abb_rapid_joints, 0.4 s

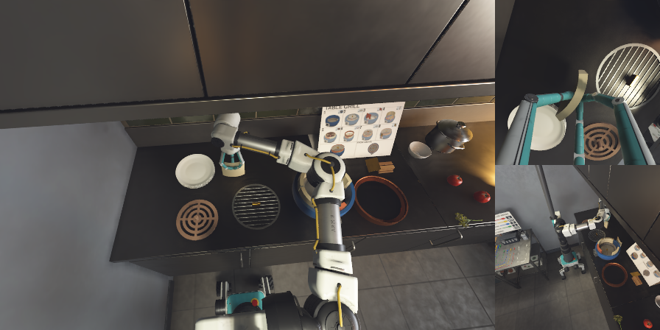R joints 104 17 -91 85 100 -93 -109, 634 6 1027, 0 0 -100, -100 6 0, 8, tips 0 -15 199, 5 7 197, -4 7 196. Torso joints 338. Base. Head -6 56. Camera 90 -11 1851, 55 -5 -83, -10 -100 0
MoveAbsJ [103.6,17.1,-91.4,85.0,100.0,-92.9,-108.7], vmax, fine, tool0;
g_MoveTo 8.2;
Set_thumb [0.0,-14.8,198.7];
Set_index [4.7,7.1,196.7];
Set_middle [-3.8,7.2,196.5];
Set_torso [338.2];
Set_base [0.0,0.0,0.0];
Set_head [-5.7,56.1];

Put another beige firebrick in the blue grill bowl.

MoveAbsJ [109.1,26.3,-91.8,89.6,104.5,-95.4,-78.0], vmax, fine, tool0;
g_MoveTo 33.9;
Set_thumb [0.0,18.9,183.7];
Set_index [-16.2,-19.3,181.7];
Set_middle [17.3,-20.1,181.5];
Set_torso [339.7];
Set_base [0.0,-0.2,0.0];
Set_head [-5.6,56.0];
